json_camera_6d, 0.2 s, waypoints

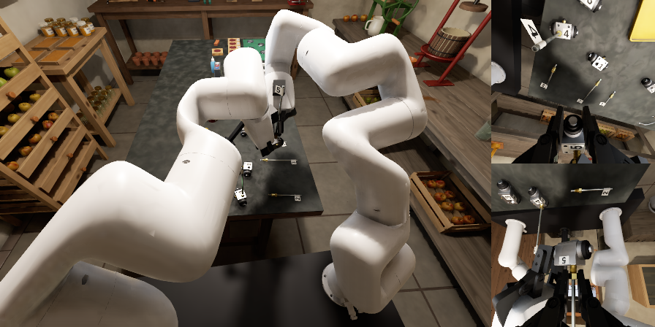R 90 -106 617, -3 100 -6, 100 3 -2, 13. L 50 -53 623, 21 53 82, -46 -69 56, 26. Camera 661, 0 -63 -77
{"right": {"position": [0.090, -0.106, 0.617], "rotation": [0.023, 0.059, 0.998, 0.999, 0.027, -0.024], "gripper": 0.013}, "left": {"position": [0.050, -0.053, 0.623], "rotation": [-0.863, 0.496, -0.095, -0.458, -0.689, 0.561], "gripper": 0.026}}

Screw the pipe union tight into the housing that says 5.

{"right": {"position": [0.096, -0.105, 0.616], "rotation": [0.341, 0.137, 0.930, 0.806, 0.466, -0.364], "gripper": 0.000}, "left": {"position": [0.050, -0.053, 0.623], "rotation": [-0.863, 0.498, -0.091, -0.457, -0.690, 0.561], "gripper": 0.000}}
